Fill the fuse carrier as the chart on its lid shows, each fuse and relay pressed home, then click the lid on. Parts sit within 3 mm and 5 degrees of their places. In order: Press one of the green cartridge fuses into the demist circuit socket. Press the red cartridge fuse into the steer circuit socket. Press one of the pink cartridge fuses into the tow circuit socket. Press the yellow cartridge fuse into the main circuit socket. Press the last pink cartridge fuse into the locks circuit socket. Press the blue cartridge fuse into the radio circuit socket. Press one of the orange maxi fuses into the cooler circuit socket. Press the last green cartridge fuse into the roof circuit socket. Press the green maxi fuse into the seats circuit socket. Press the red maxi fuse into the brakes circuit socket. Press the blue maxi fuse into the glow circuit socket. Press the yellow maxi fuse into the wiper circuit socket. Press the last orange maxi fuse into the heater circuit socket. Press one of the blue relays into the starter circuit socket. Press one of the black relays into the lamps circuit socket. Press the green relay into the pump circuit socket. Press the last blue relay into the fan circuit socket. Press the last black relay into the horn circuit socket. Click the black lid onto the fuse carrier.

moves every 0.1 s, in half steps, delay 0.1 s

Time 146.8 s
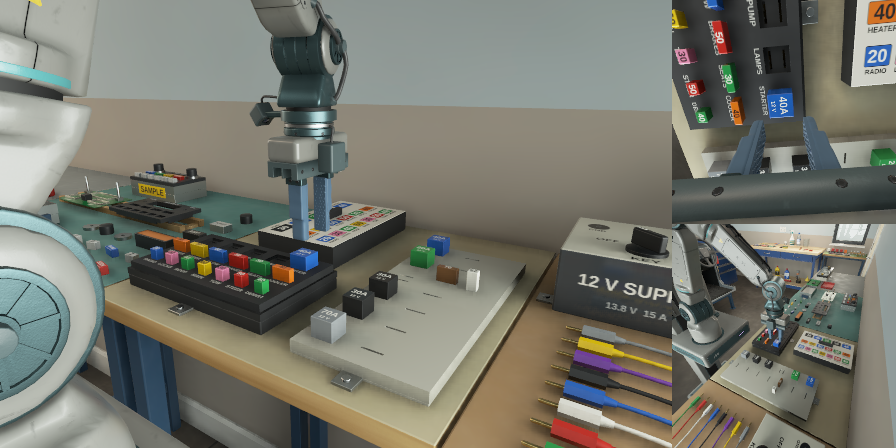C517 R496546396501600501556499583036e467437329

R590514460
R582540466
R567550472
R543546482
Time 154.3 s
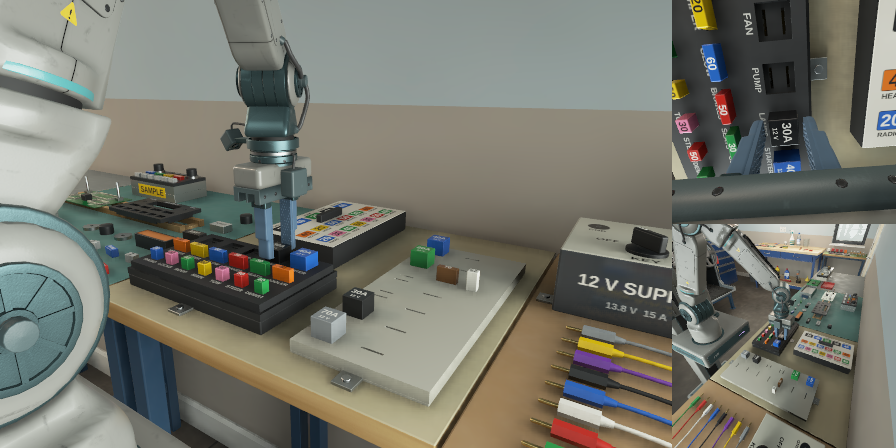C517 R480556405500600501556499583036e468441339

R540418504
R571430509
R598456516
R612482517
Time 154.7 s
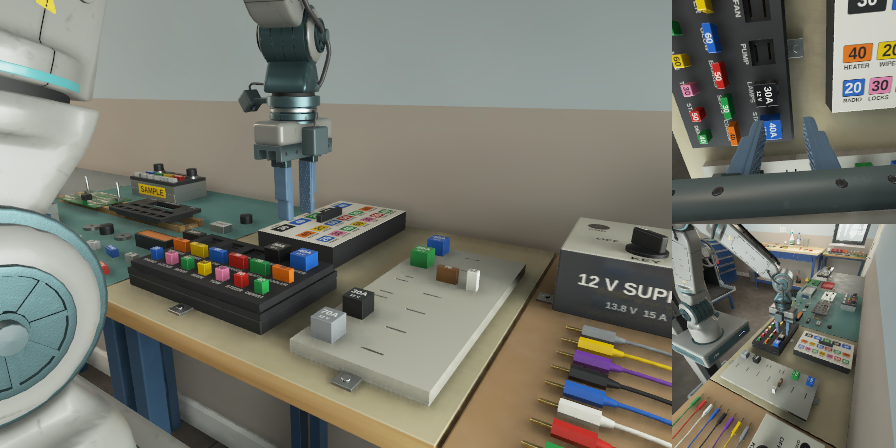C517 R492542407500600501556499583036e468439334

R618506519
R618520519e567532535
R615534518
R610540516
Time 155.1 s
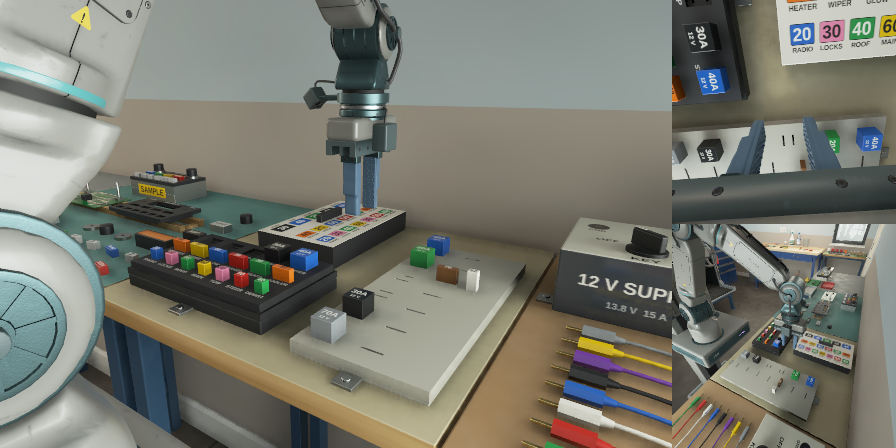C517 R515545410500600501556500583036e481445341

R596546513499500498500
R579546511
R551542507
R528532504
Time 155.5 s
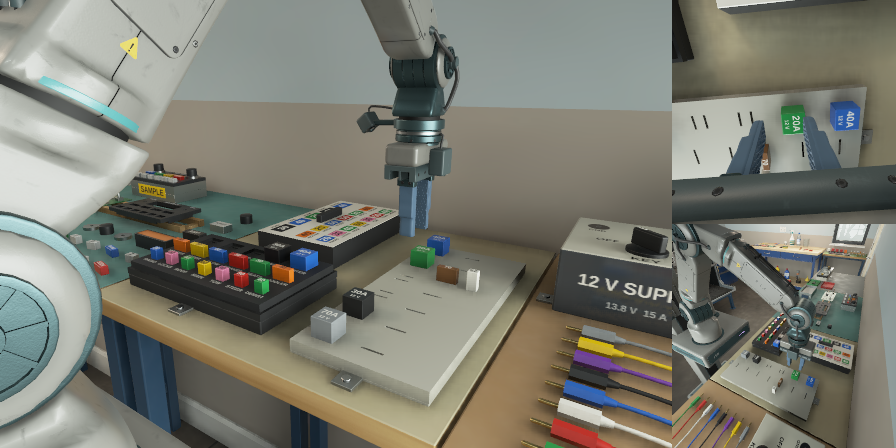C517 R531554413500600500556500583036e491453347

R511518503
R505508501
hold
hold
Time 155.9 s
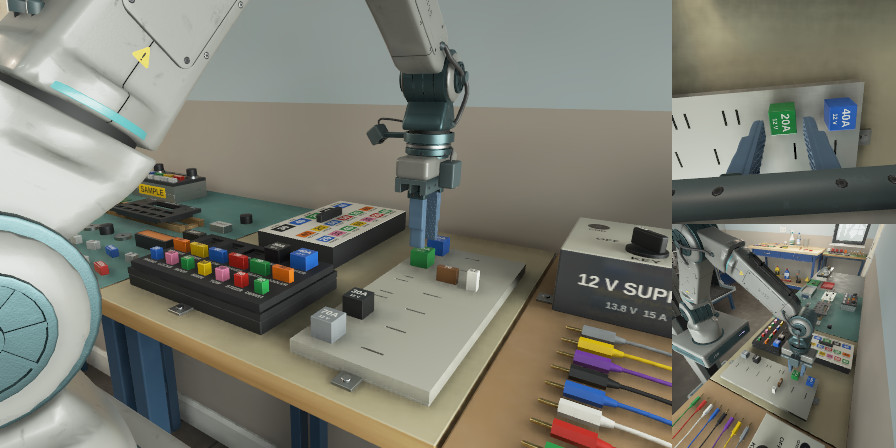C517 R533556413501600500556500583036e493454348

hold
R499514498
R499526498
R499530498
R500520500
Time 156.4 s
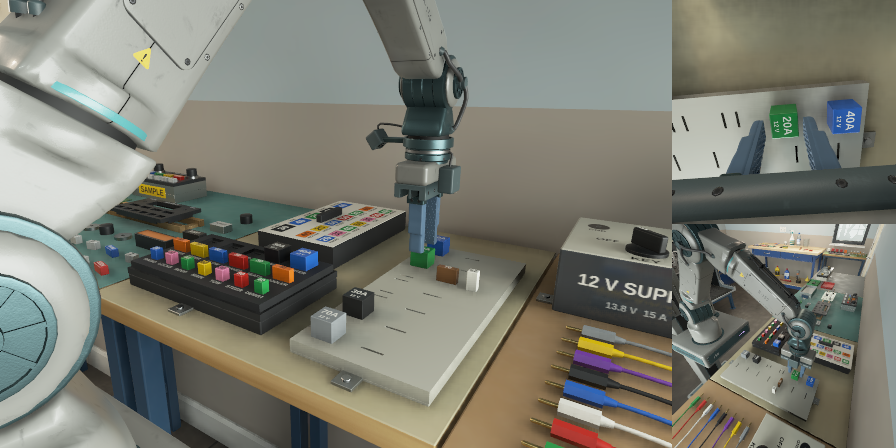C517 R533560413501600500556500583036e494455349

hold
hold
R500500500
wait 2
R500500500500500500463
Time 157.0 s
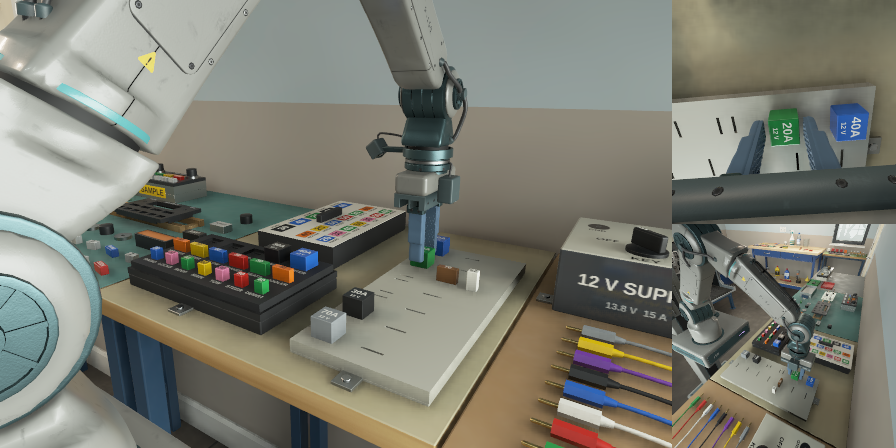C517 R533562413501600500556500583036e494456350

R500502500
hold
hold
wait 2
R500470500
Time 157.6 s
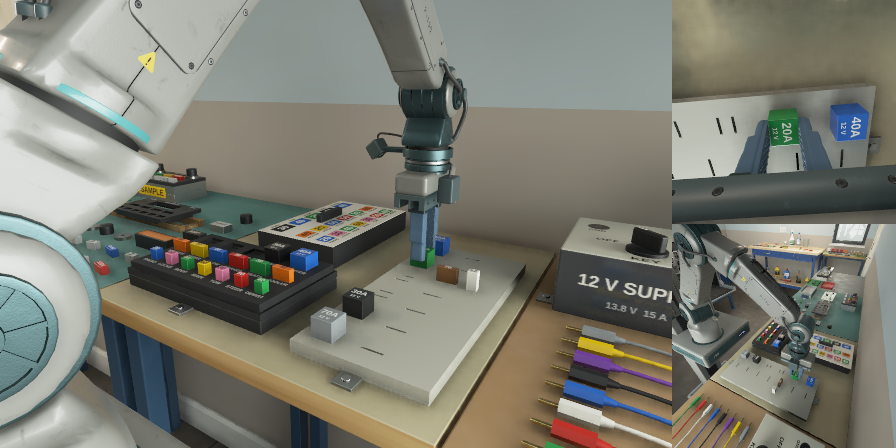C517 R533562413501600500556499583026e494456350

R496436500
R477410500
R455410499
R430422500e454462465
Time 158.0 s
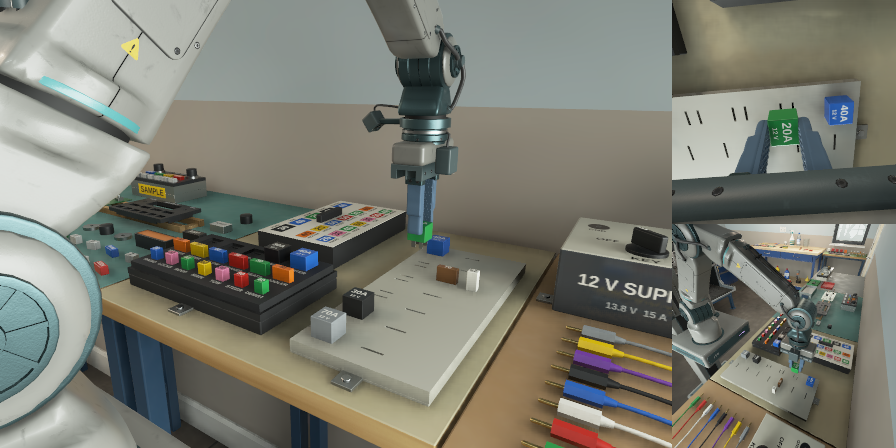C517 R529547413501600500556499583026e488450345

R413436498e450464467
R402454495
R396468497499500503500
R392482499
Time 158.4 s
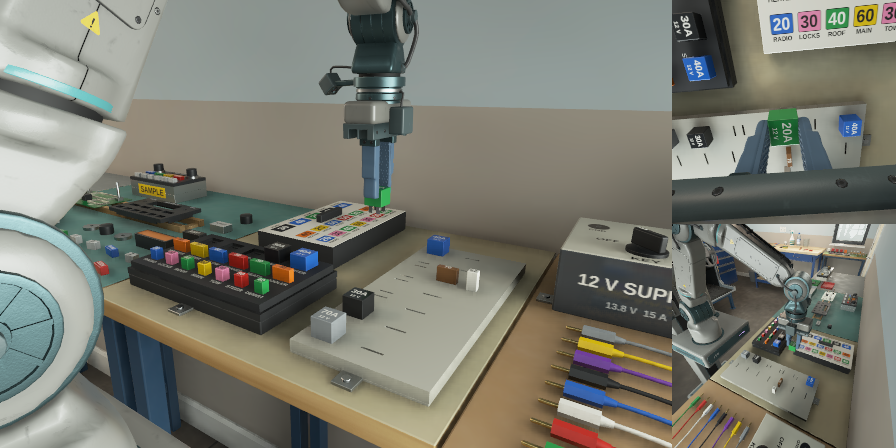C517 R510537412501600500556499583026e477443339

R392490499
R390500498
R391512497
R397528496
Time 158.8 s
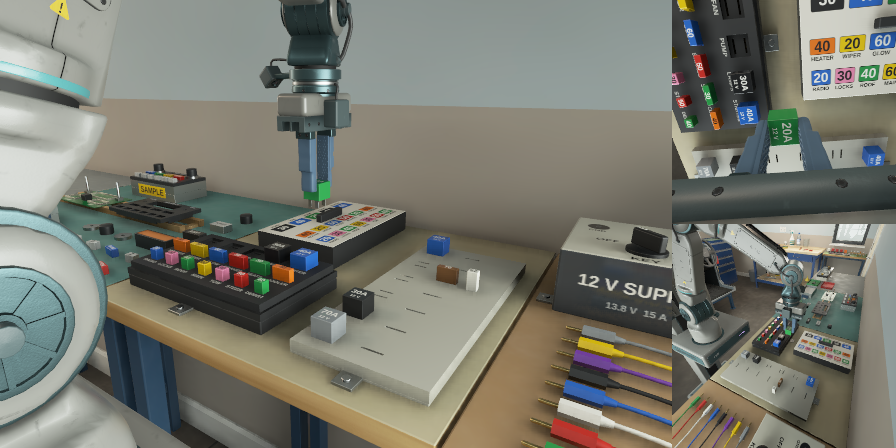C517 R488537412500600500556500583026e468439336

R404542499
R422556497
R443562499
R467556499
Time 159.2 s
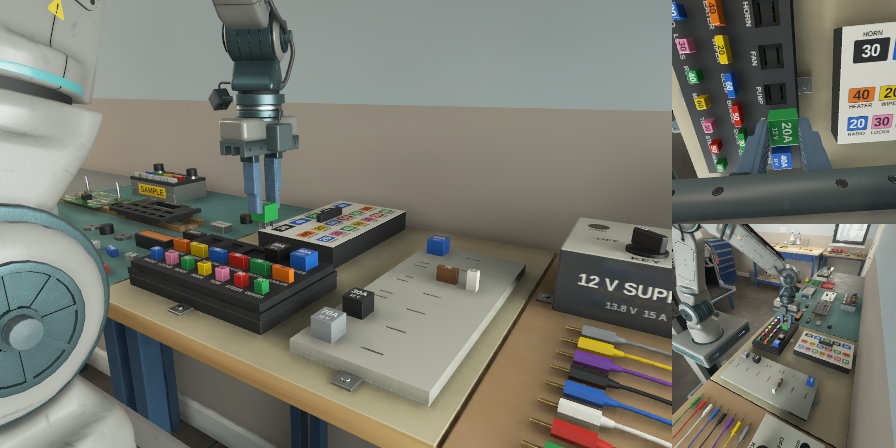C517 R472547411500600500556500583026e465440339

R484540500
R497522499
R502508499
hold
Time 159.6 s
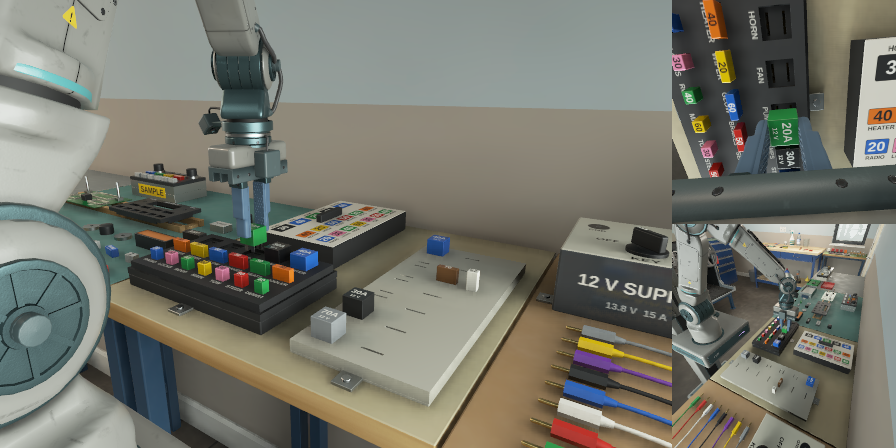C517 R470553411500600500556500583026e465441342

R500500500
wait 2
R500506500
R500512500
R500516500
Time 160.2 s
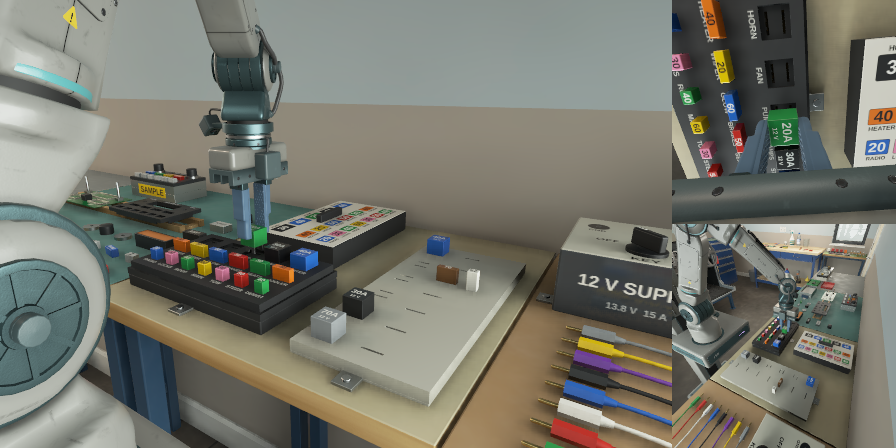C517 R470554412500600500556500583026e466441342

R500512500
R500510500
R500506500
R500506500
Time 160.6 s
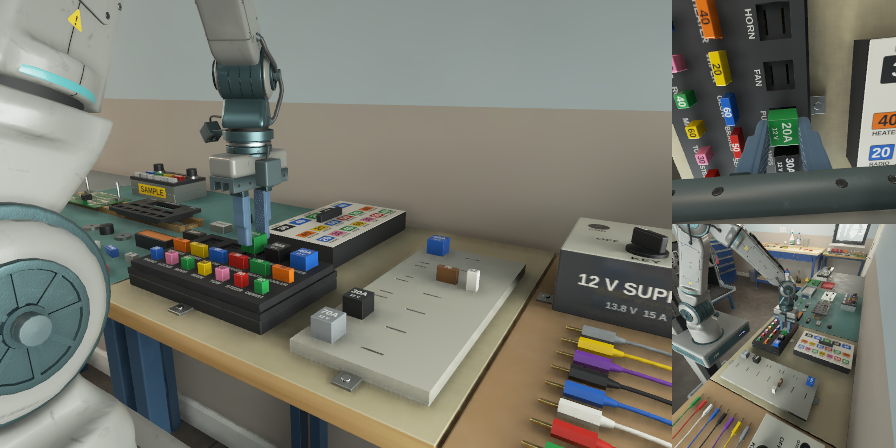C517 R470556412500600500556500583026e466442344

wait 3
R500514500
R500524500
R500530500
R500534500
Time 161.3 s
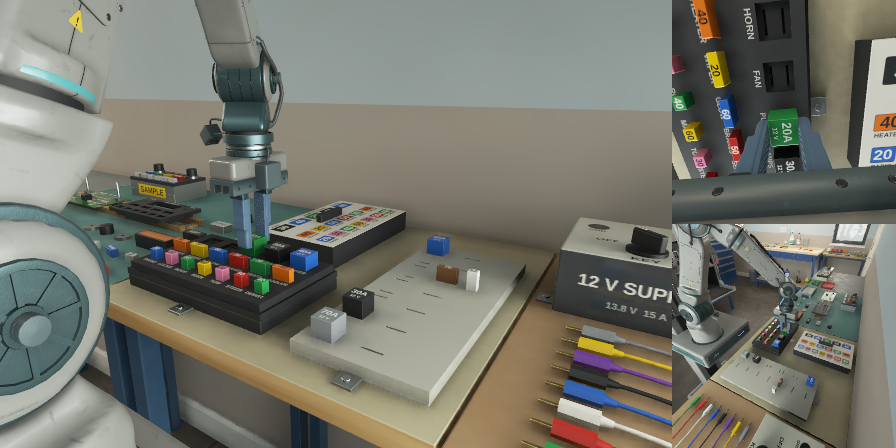C517 R470557412500600500556500583026e466442345

R500536500500500500500
R500532500
hold
hold
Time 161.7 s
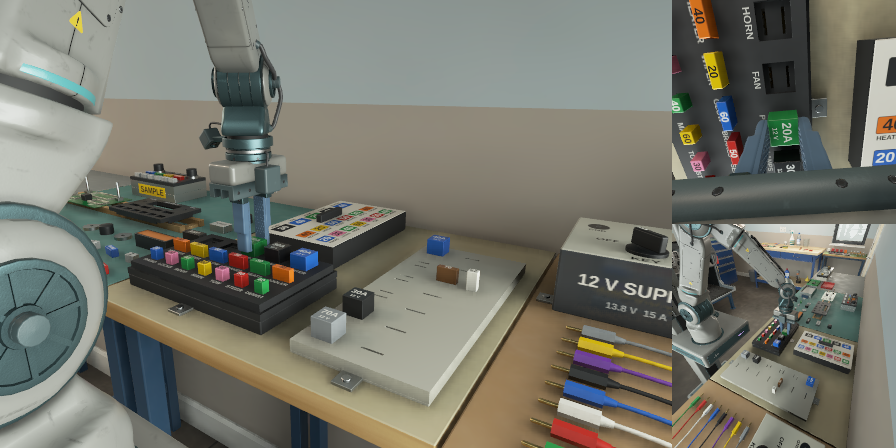C517 R470558412500600500556499583026e466443345

R500518500
R500506500
R500500500
R500498500
hold
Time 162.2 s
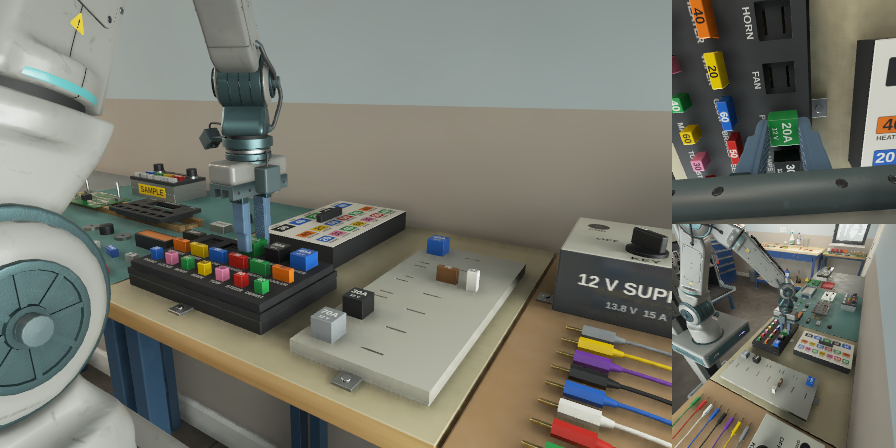C517 R470558412500600500556499583026e466443345

R500496500
hold
hold
R500498500500500500510
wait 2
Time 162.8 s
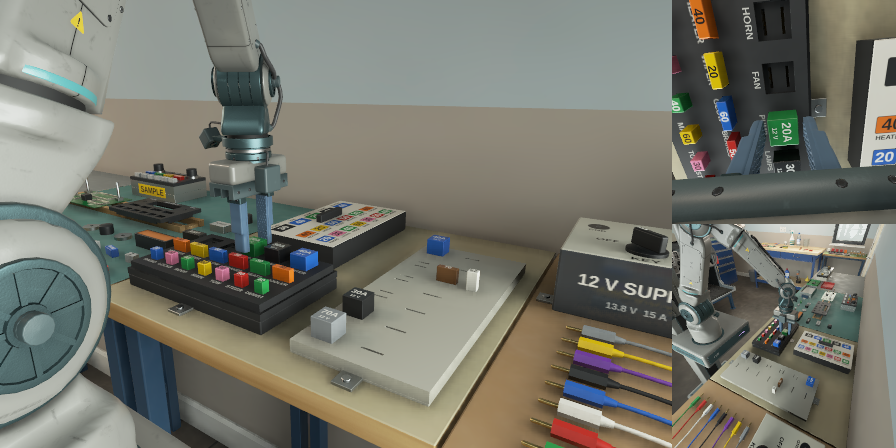C517 R470557412500600500556499583036e466442344

hold
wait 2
R503470501e502492480
R511438503
R539422507
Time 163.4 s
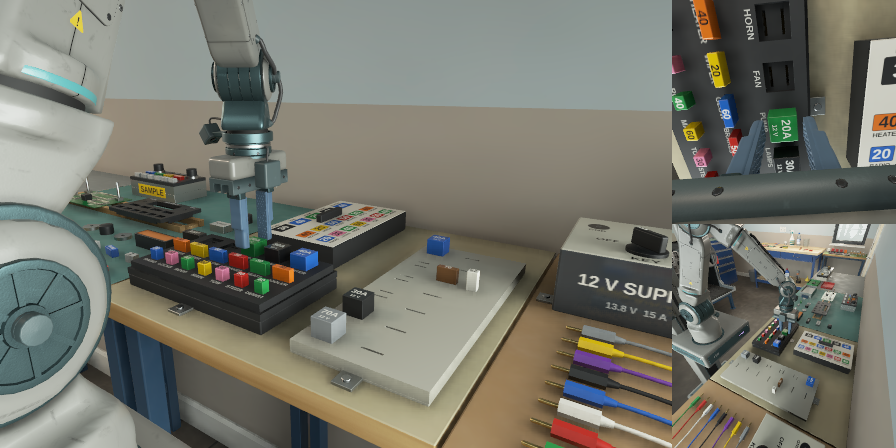C517 R470552412500600501556499583036e466441341

R565434512
R590456519
R603474521
R607492520
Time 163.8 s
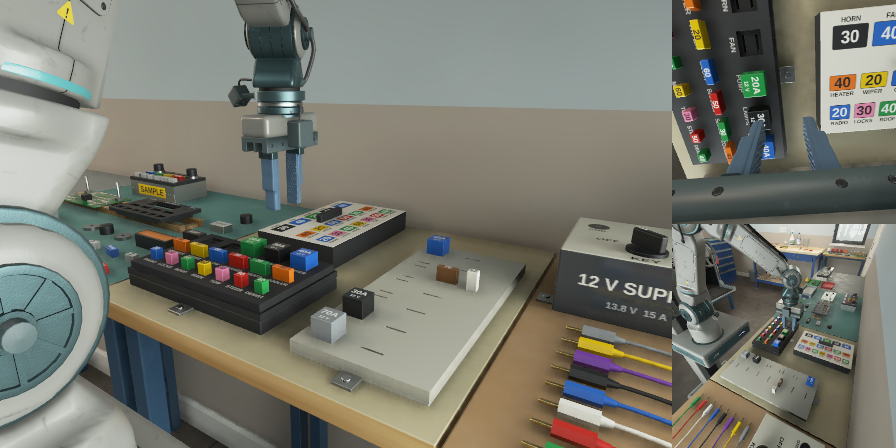C517 R486542415500600500556500583036e470441340

R608502522
R608510522
R608514522
R606520521
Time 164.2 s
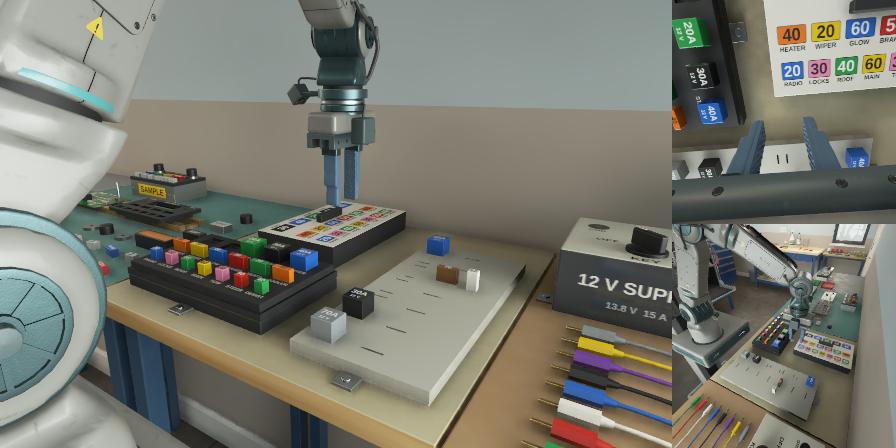C517 R508543419500600500556500583036e480446345

R606524521
R603530521
R602534519e564550530
R592538518
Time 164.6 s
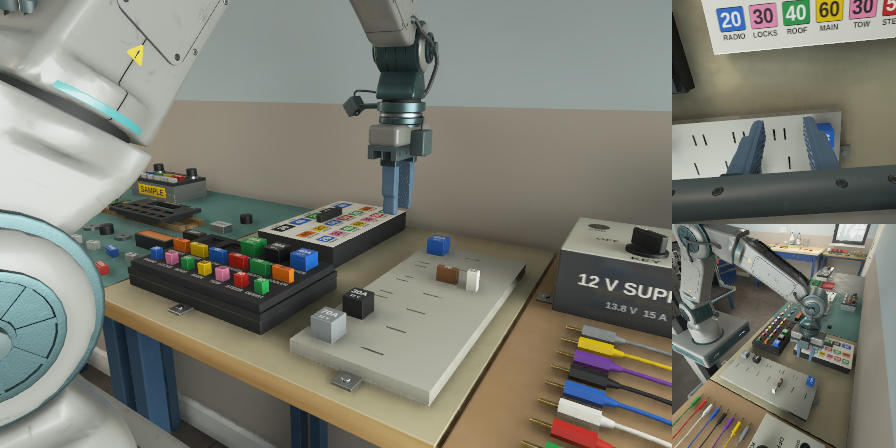C517 R529548423500600500556500583036e491455352

R579538516
R551534512
R530528508
R513516502
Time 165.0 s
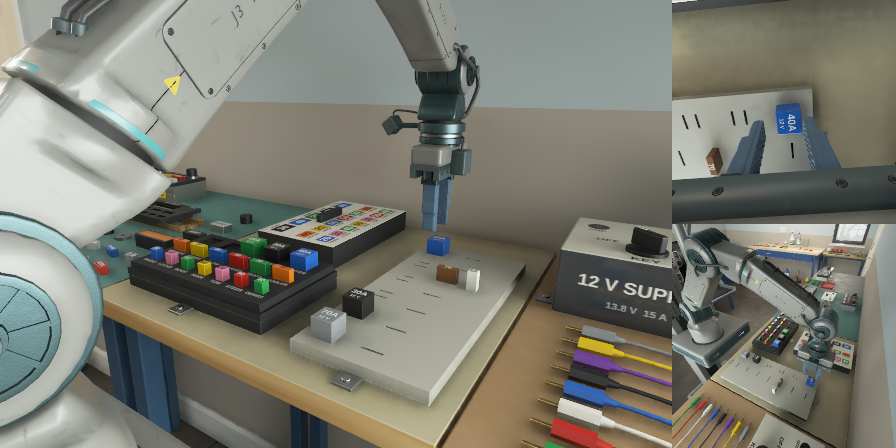C517 R541555426500600500556500583036e499463356

R505508501
hold
R500500500
hold
hold
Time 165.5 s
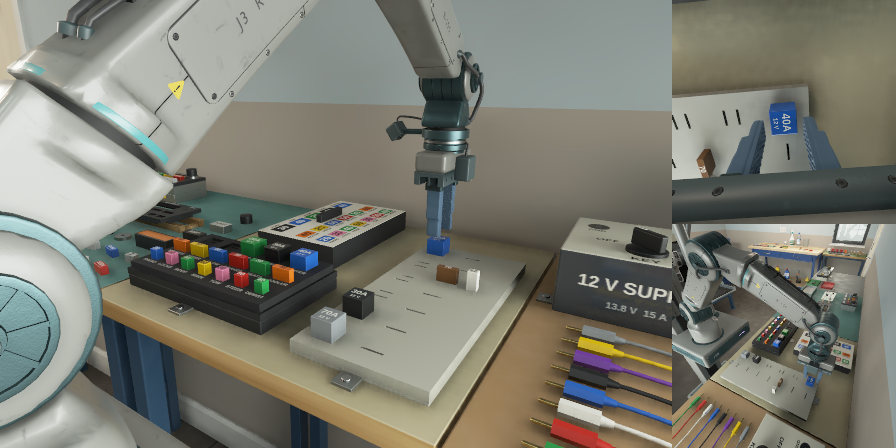C517 R542556426501600500556499583036e499464356

R499514498
R499528498
R500530500
R500520500
R500510500
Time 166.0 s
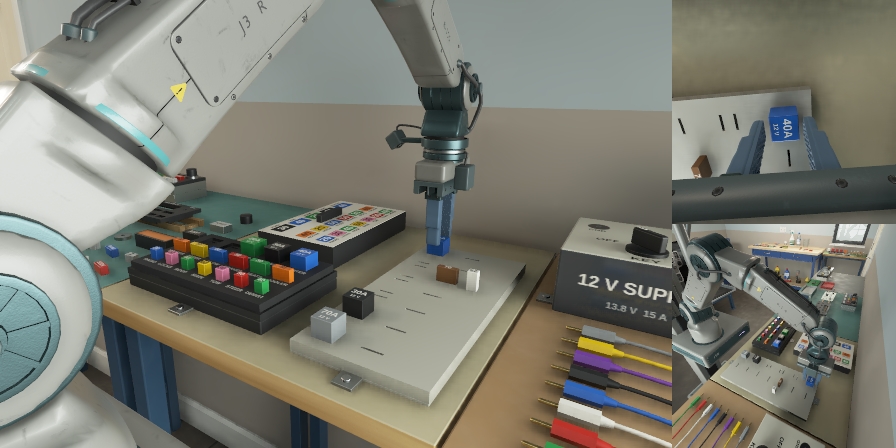C517 R542561426501600500556500583036e500465357

hold
hold
hold
R500498500500500500463
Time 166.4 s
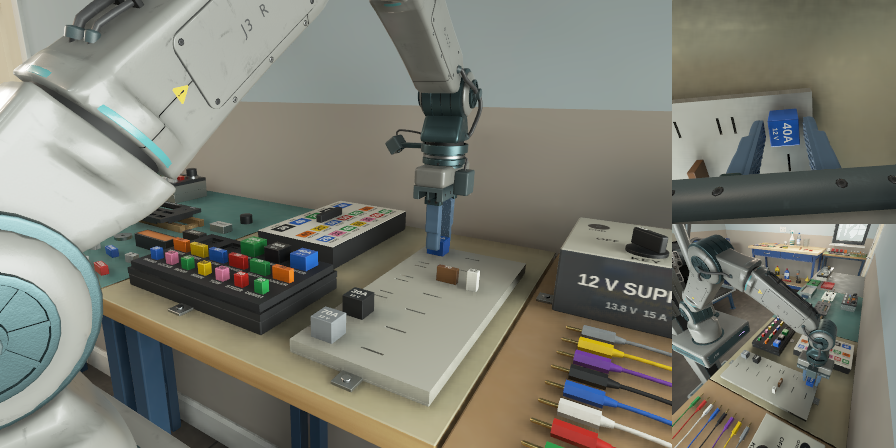C517 R542562426501600500556499583036e500466357

R500500500
hold
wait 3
R497468499
R489436497
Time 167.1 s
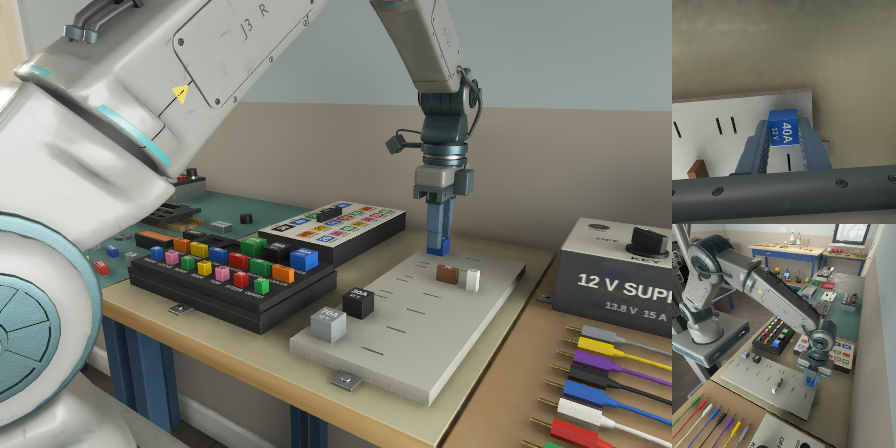C517 R541561426501600500556500583026e500465357

R463412496
R433418493
R407430492
R394444490
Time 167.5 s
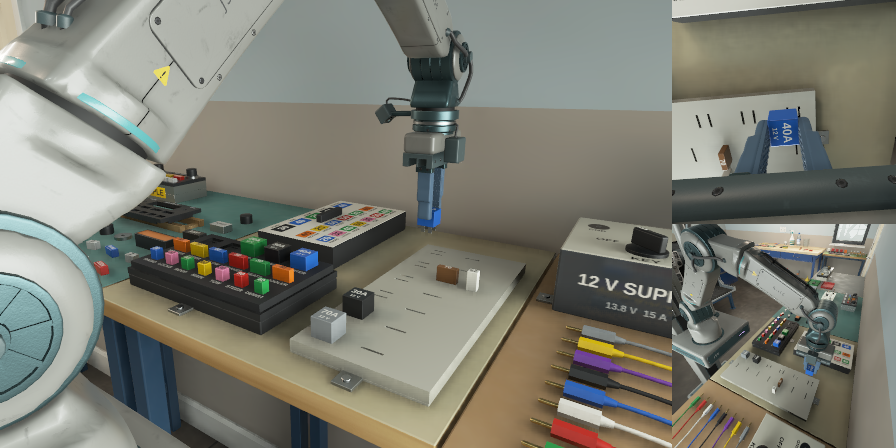C517 R533546425501600501556499583026e491455352

R389458489e444454468
R386468488e447460469
R385478487
R383484488
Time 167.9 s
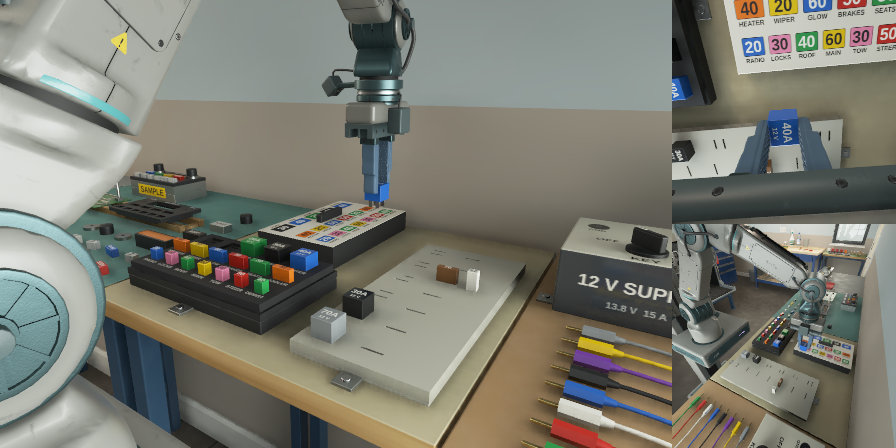C517 R510538423501600500556499583026e479446345

R382490489
R382496489
R382504489
R382512489
